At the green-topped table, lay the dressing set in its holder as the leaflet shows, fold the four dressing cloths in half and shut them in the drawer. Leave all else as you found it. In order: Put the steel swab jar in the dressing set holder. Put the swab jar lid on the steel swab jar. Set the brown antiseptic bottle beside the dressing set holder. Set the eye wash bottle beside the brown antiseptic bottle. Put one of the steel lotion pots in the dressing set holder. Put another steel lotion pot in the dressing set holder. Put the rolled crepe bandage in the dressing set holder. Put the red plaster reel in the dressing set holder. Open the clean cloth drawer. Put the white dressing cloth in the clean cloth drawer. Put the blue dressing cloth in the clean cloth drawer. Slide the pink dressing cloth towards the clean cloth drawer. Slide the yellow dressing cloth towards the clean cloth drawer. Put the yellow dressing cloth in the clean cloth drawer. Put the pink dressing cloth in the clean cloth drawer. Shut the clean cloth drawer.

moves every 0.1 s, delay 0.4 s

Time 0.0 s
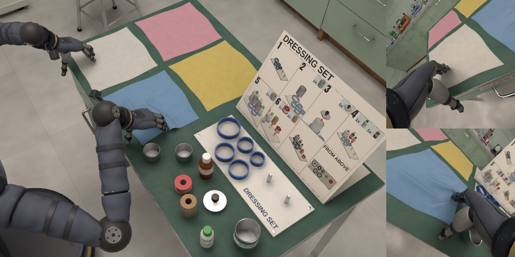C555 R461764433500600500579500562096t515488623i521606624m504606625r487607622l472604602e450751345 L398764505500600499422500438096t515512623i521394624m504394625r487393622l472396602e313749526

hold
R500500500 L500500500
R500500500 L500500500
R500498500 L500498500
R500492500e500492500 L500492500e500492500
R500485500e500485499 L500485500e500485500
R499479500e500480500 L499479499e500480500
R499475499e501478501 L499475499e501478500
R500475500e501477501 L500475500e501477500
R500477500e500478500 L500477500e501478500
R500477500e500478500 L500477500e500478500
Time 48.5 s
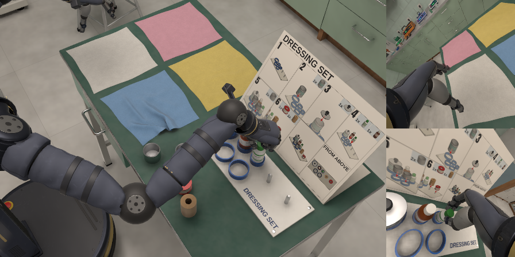C555 R549746410500600500598500521016t515530624i524560625m506562625r490543556l478541551e468716350 L419729522500600499422500438096t515512623i521394624m504394625r487393622l472396602e335713543

Rt500510497i499495498m500495498
Rt500501500i500500501m500499500
Rt500499500i500502500m500502500
Rt500498500i500503500m500503500
Rt500497500i500504500m500504500
Rt500493500i500510500m500508500r500499502l500499501
Rt500490500i500512500m500511500r500497503l501497503
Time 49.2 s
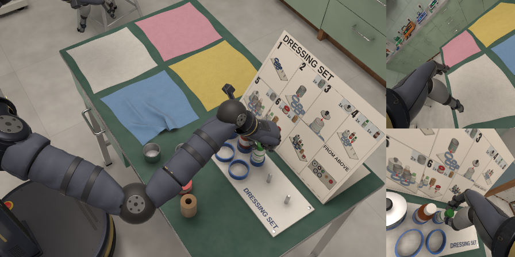C555 R549746410500600500598500521018t515529624i524561626m506562625r490543556l478541551e468716350 L419729522500600499422500438096t515512623i521394624m504394625r487393622l472396602e335713543

Rt500492500r500498506l501498505
Rt500496500r500499504
Rm500501500r500500503
Rr500500502l500500502
Rr500500502
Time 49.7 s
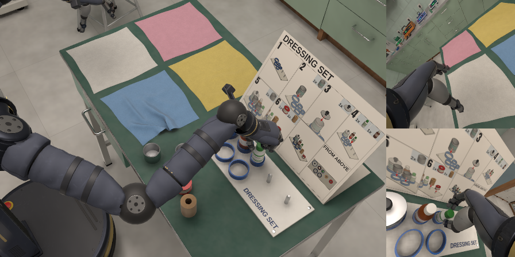C555 R549746410500600500598500521037t515520624i524572626m506573625r490541558l478539553e468716350 L419729522500600499422500438096t515512623i521394624m504394625r487393622l472396602e335713543

Rr500500502l500500502
Rr500500502
Rr500500502l500500502
Rr500500502
hold
R500497500
R500492500
R499486500
R499480499
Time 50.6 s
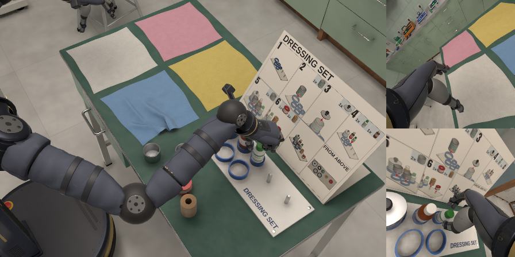C555 R549746410500600500598500521042t515518624i524575626m506575625r490540565l478539559e468716350 L419729522500600499422500438096t515512623i521394624m504394625r487393622l472396602e335713543

R499479499
R500483500
R500490500
hold
R500499500
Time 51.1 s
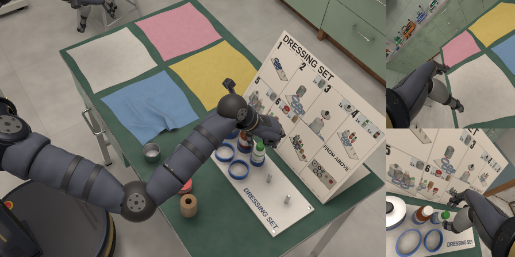C555 R549739409500600500598500521042t515518624i524575626m506575625r490540566l478539559e469714350 L419729522500600499422500438096t515512623i521394624m504394625r487393622l472396602e335713543

hold
hold
R494498498500501500500t500492500i500508500m500508500
R487495496500502500500t500485500i500515500m500515500
R476492494500503500500e493502484
R467491493500505500500
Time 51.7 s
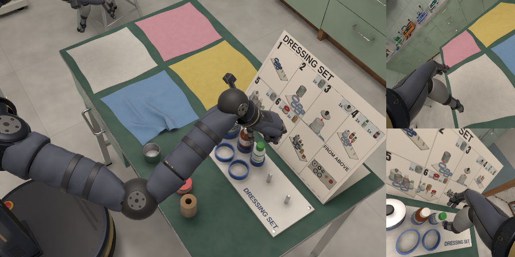C555 R549735409500600500598500521042t515518624i524575626m506575625r490540566l478539559e470712351 L419729522500600499422500438096t515512623i521394624m504394625r487393622l472396602e335713543

R461493495500507500500
R457498500500507501500
R455503505499507501500
R454507507499508501500
R454508508500508501500
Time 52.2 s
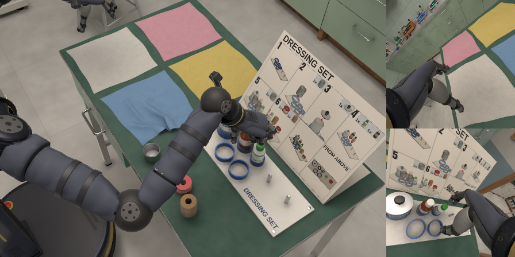C555 R537732407501600500599499514071t515504624i524590626m506590625r490540566l478539559e467712344 L419729522500600499422500438096t515512623i521394624m504394625r487393622l472396602e335713543

R454509509500508501500
R456509509500508501500
R459510509500507501500
R468513507500505501500e501502502
R477518505500504501500e500501501
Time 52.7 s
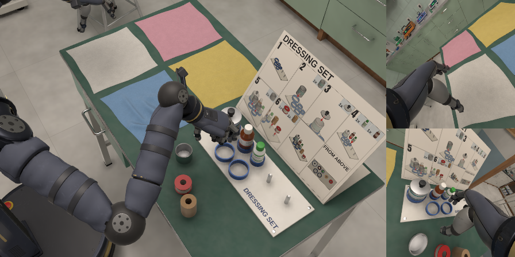C555 R513734409501600500600499500072t515503624i524590626m506590625r490540566l478539559e463712336 L419729522500600499422500438096t515512623i521394624m504394625r487393622l472396602e335713543

R487521502
R494524501500501501500
R497524501
R498524501500501500500
R499523501
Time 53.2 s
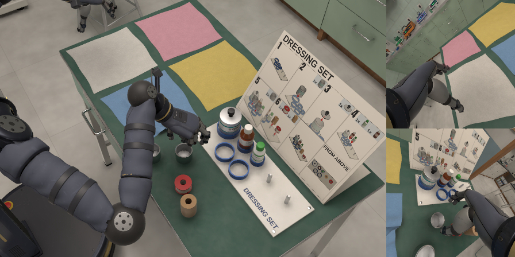C555 R495742412500600500599500490072t515503624i524590626m506590625r490540566l478539559e463714337 L419729522500600499422500438096t515512623i521394624m504394625r487393622l472396602e335713543

R499521501
R499515500
R499509500
R499505500
hold
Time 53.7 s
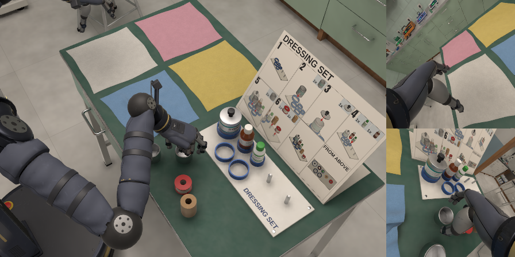C555 R494755413500600500599500488072t515503624i524590626m506590625r490540566l478539559e461718336 L419729522500600499422500438096t515512623i521394624m504394625r487393622l472396602e335713543

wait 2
Rt500509500i500493500m500492500
Rt500512500i500489500m500488500
Rt500512500i500489500m500488500
Rt500511500i500489500m500488500
Rt500510500i500489500m500490500
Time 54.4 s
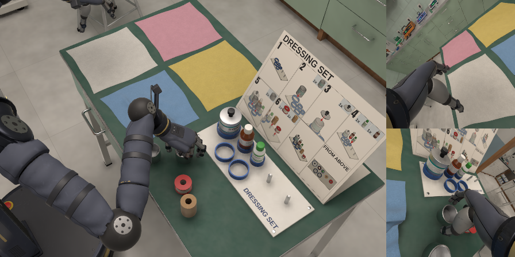C555 R494759413500600500599500488072t515503624i524590626m506590625r490540566l478539559e460719335 L419729522500600499422500438096t515512623i521394624m504394625r487393622l472396602e335713543

Rt500497500i500494500m500500499
Rt501502499i499499499m500498499
Rt501511498i499497499m500496498r500500498l501500498
Rt502519497i499494498m500492498r500500497
Ri499493499m500492498l501501497
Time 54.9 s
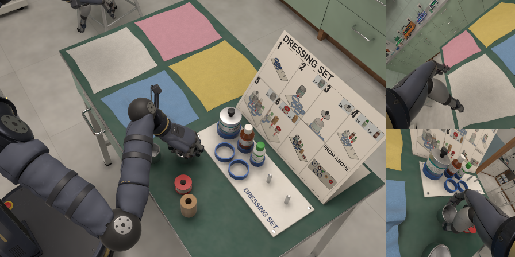C555 R494759413500600500599500488046t515515625i524575626m507577626r490540566l478539559e460719335 L419729522500600499422500438096t515512623i521394624m504394625r487393622l472396602e335713543

Rt501518498i499491499m499490498r500500497
Rt501518497r500500497l501500498
Rl500500498
Rr500500497l500500498
hold
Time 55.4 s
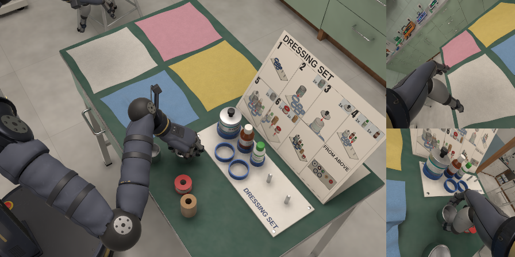C555 R494759413500600500599500488045t515516624i524575625m507576625r490540563l479540557e460719335 L419729522500600499422500438096t515512623i521394624m504394625r487393622l472396602e335713543

R500498500500501500500t500518497r500501497l500501498
R500495500
R501489500500502500500
R501483500500504500500r499501498l500501498
R503480501500506500500e508493509
R507480501499507500500e510489509
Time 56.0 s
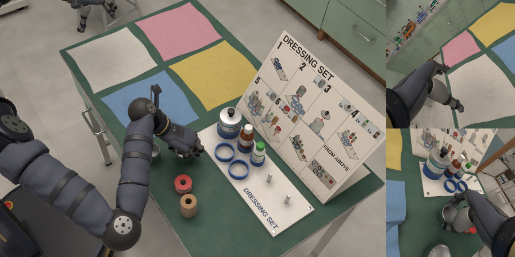C555 R494758413500600500599500488044t515516624i524575626m506576625r490541559l479540554e460719335 L419729522500600499422500438096t515512623i521394624m504394625r487393622l472396602e335713543

R514484500499508500500e510488510
R522490500500509500500e509489511
R528495500500510500500e508492511
R531497500500510500500e508493513
R532499500500510500500e509491515
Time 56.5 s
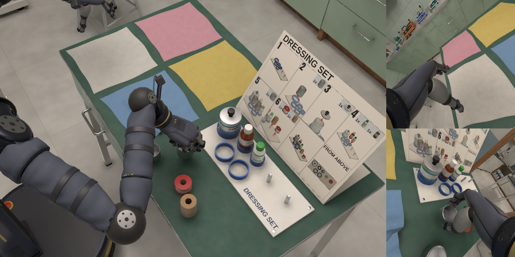C555 R495750413500600500598500480044t515516624i524574626m506576625r490542556l478542551e463716339 L419729522500600499422500438096t515512623i521394624m504394625r487393622l472396602e335713543

R532499501500511500500e508494514
R529500501500510500500e507495514
R525502501500508499500e506495513
R521504502500505499500e505495511
R515506503
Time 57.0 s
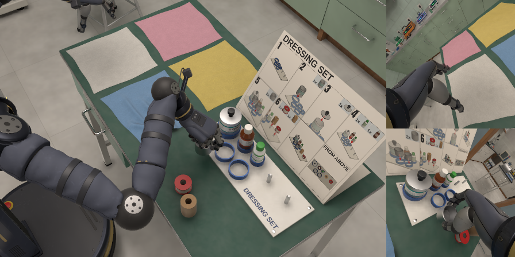C555 R510747413500600500592500462044t515516624i524574626m506576625r490542556l478542551e468711345 L419729522500600499422500438096t515512623i521394624m504394625r487393622l472396602e335713543

R509506503500501499500
R505505502
R503503502
hold
hold
